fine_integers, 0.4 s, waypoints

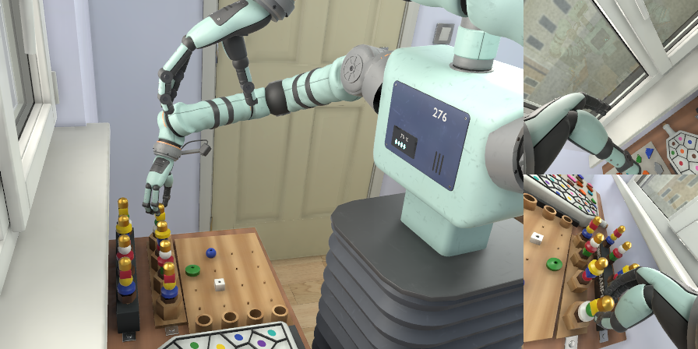R 458 -371 122, -1 -1 -100, 71 70 -1, 26, tips 13 20 104, 20 58 105, 5 59 105. L 482 82 530, 0 0 -100, -100 0 0, 81, tips 13 10 103, 18 -89 104, 3 -90 105. Base. Camera 637 590 705, -36 -82 -45, -93 37 8
45827,-37102,12167,-12099,-28957,204,2574,1293,2023,10404,2017,5847,10494,532,5867,10505,48204,8243,52996,-22217,22194,-1,8060,1271,1033,10331,1782,-8907,10425,341,-8956,10524,0,0,0

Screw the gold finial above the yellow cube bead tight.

46034,-37005,12309,1448,-31345,32,2614,1303,1997,10407,1959,5831,10491,528,5836,10499,48205,8246,52989,-22217,22194,2,8060,1271,1033,10331,1782,-8907,10425,341,-8956,10524,-9,-2,0
